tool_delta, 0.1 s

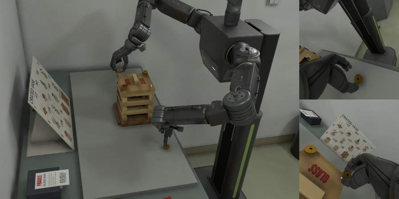R -103 712 1393, 0 100 0, -97 0 -24, 19, tips 14 23 105, 20 54 105, 6 55 106, -9 36 47, -18 35 43. L 118 879 1104, 1 100 1, -27 1 -96, 43, tips 13 -12 105, 20 -67 105, 5 -67 105, -8 -34 55, -18 -33 50. Base. Camera 1788, 3 53 85, 100 -5 0

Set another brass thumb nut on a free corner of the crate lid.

R500500508500500500485t501516496i499493498m500492497r500499500l501499501 L500500500500500500499t500501500i500500500m500500500r500500500l500501500 B500500500
